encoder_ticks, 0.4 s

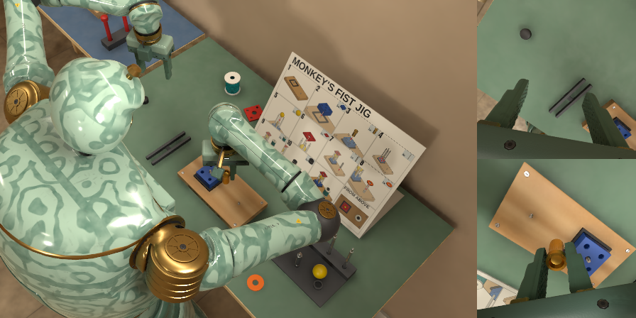R joints 79 21 -78 119 124 -128 -87, 352 -42 110, -2 0 -100, -75 66 1, 21. L joints 131 63 -119 122 -108 101 -128, 398 294 198, 0 1 -100, 48 -88 -1, 66. Torso joints 334. Base. Camera -83 -549 1158, 39 41 -83, 73 -68 1
2942,2284,1156,3402,3462,586,1055,21,3537,2769,691,3439,814,3199,587,66,334,0,0,2048

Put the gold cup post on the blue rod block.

2900,2185,1203,3339,3497,476,730,0,3539,2770,692,3439,814,3201,587,66,333,0,0,2048
